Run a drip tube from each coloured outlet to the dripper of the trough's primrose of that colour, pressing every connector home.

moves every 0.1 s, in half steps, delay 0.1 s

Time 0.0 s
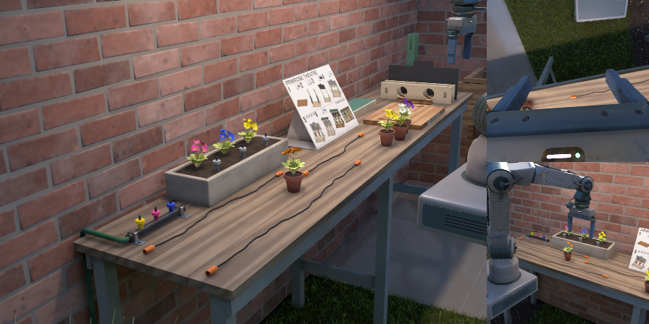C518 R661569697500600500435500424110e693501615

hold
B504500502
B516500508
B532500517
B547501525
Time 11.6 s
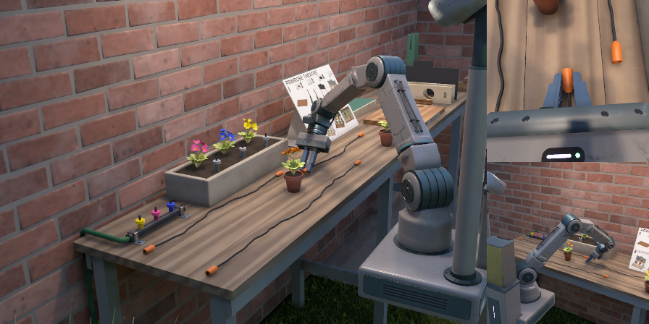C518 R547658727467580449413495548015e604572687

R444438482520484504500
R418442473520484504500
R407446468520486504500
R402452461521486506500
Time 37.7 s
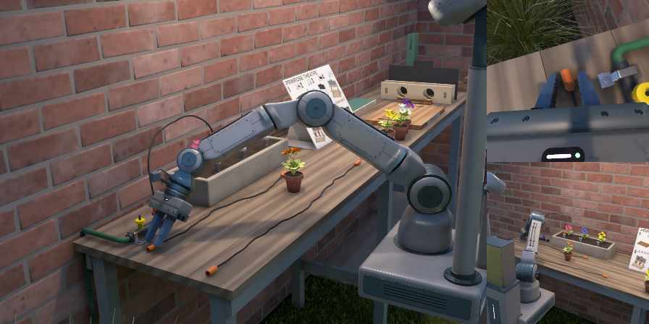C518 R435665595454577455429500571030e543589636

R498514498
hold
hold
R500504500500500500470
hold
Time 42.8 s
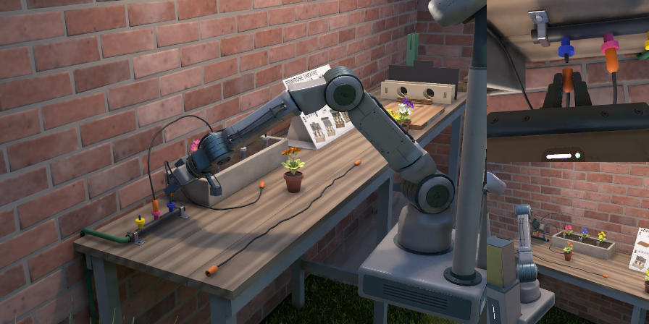C518 R442645644436564542445500416015e559571617

hold
R502506500
R502512498
R502518498
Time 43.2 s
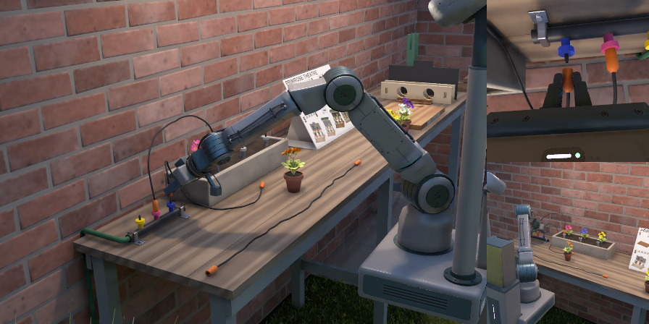C518 R442646645436564542445500416015e559571617

R500518498
R500520500
R500522500
R500532500498500496500
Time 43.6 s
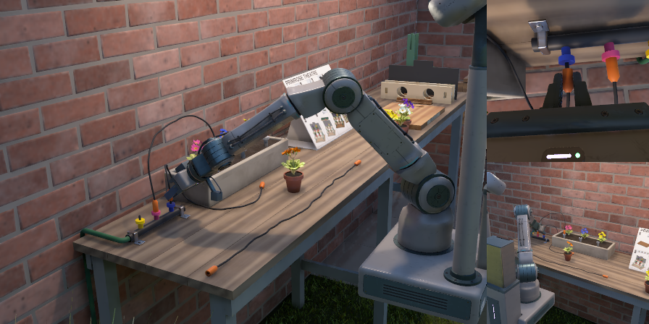C518 R442649644435564542445500416015e558572615

R498540502497500494500
R498544502
R498544502497500494500
R498544502
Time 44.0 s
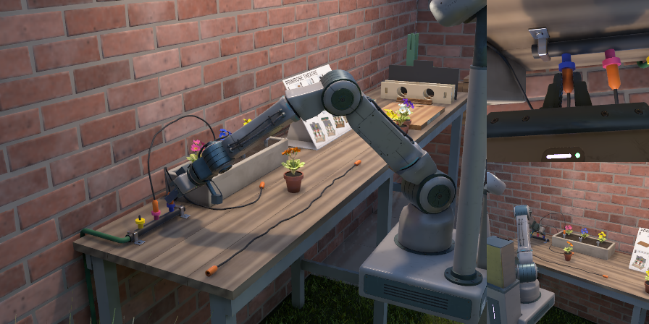C518 R442651644435564542445499416015e557573615

R498542502
R498528502499500494500
R498514502498500496500e498500516
R500504502
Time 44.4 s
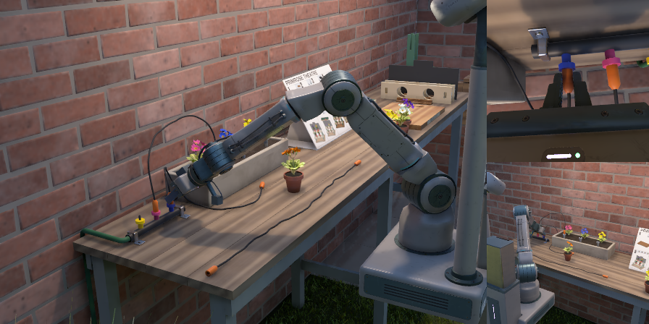C518 R442651644435563542445500416015e557573615

R500494502500500498500
hold
R500492502
hold
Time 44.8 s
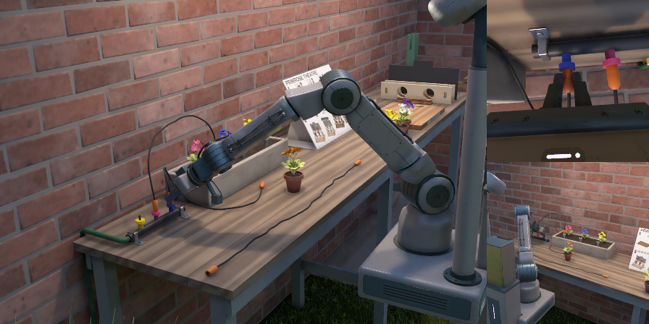C518 R442651644436564542445500416015e558572616

hold
R500492502500500502515
hold
hold
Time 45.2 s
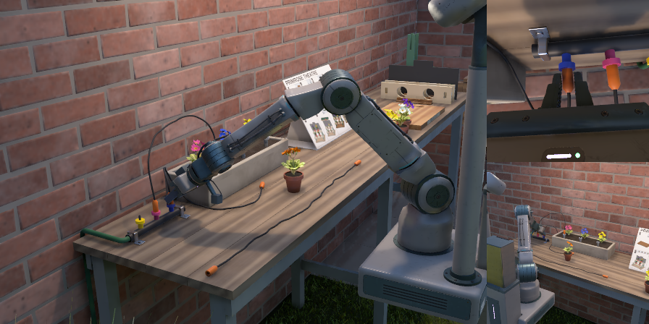C518 R442650644436564542445500416030e558572617

hold
R507502495502498498500
R517500488503496494500
R530494479505490488500
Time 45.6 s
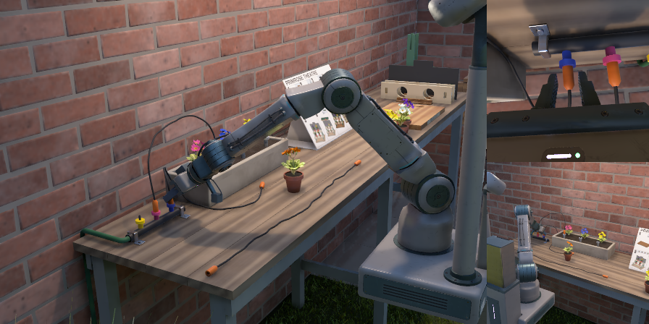C518 R443650643436565542446502416030e559571616

R543486472508484483500
R551484473511478475500
R554484480511474471500
R553486492511474469500
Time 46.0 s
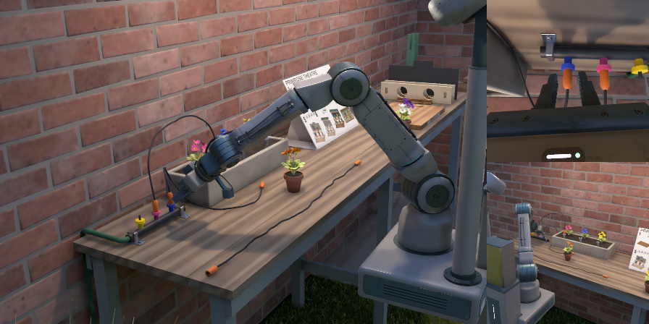C518 R451648639440570539457513410030e566566620

R552486504511474469500
R551488511513472469500
R550492521513472469500
R549494527513472469500
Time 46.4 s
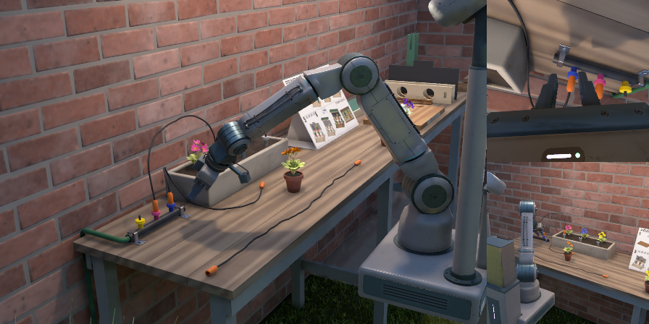C518 R463645640450580534482529406030e572561627

R549492533511474469500
R550494538511474469500
R550494542513474469500
R547496545513472469500
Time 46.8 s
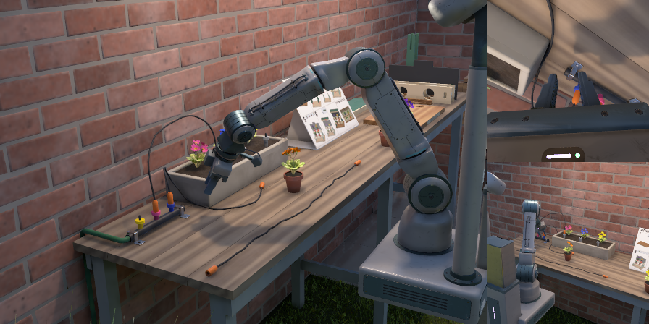C518 R473644647462586533507538408030e577559632

R547496549513472469500
R547496551513472469500
R547496553513474469500
R545496553513474469500
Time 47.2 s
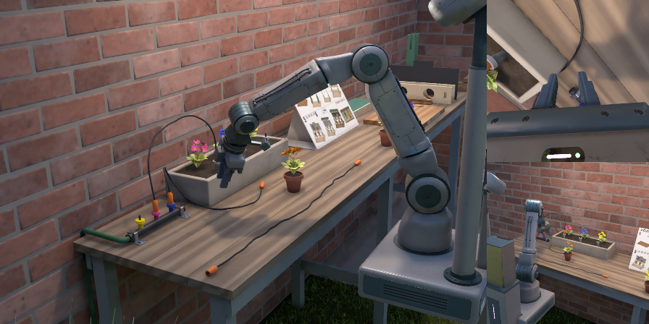C518 R481643656472590535530542414030e580558636

R544498555513474469500
R544498555513472469500
R542500557511474469500
R540500557511474469500
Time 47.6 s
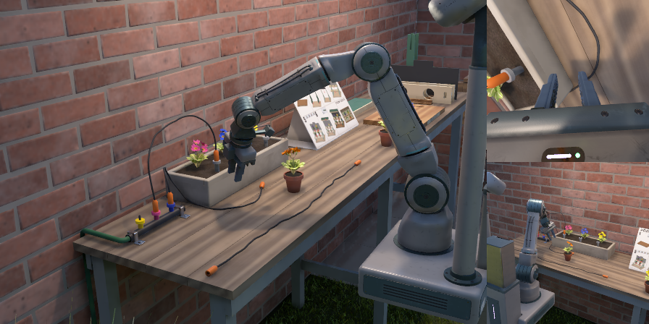C518 R491643668486591539556540427030e581557639

R540502557513474469500
R538502554513472471500
R537504552513472471500
R535506550513474469500
